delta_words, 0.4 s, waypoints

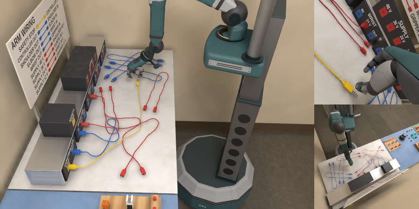R -111 940 1302, -3 97 24, -99 0 -14, 17, tips 15 24 124, 15 70 125, 6 44 74. Base. Camera 1814, 1 66 75, 100 -1 0

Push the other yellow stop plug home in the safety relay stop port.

R right 8 down 22 away 7 tipaway 1 close 1t500500500i500500500m500500500 B500500500
